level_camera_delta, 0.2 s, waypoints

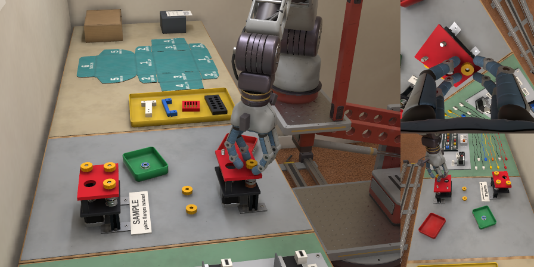R 113 581 893, 0 100 1, 84 0 -54, 23, tips 19 -20 147, 18 19 147, -18 19 147, -18 -19 147. Camera 1502, 0 50 87, 100 0 0

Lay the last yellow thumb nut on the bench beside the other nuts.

R498500499500560501506t500497500i500504500m500504500r500497500
